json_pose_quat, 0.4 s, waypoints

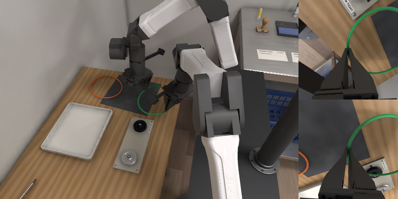R 386 -232 62, 0 17 -99, -84 54 9, 4. L 281 -136 64, 17 -9 -98, 84 -50 19, 4. Camera 194 410 707, 19 -66 -73, -97 -24 -3
{"right": {"position": [0.386, -0.232, 0.062], "rotation": [0.039, -0.473, 0.877, 0.075], "gripper": 0.004}, "left": {"position": [0.281, -0.136, 0.064], "rotation": [0.082, 0.865, 0.492, 0.052], "gripper": 0.004}}

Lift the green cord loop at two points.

{"right": {"position": [0.402, -0.116, 0.065], "rotation": [0.015, -0.610, 0.790, 0.064], "gripper": 0.002}, "left": {"position": [0.318, -0.002, 0.070], "rotation": [0.116, 0.791, 0.593, 0.094], "gripper": 0.002}}
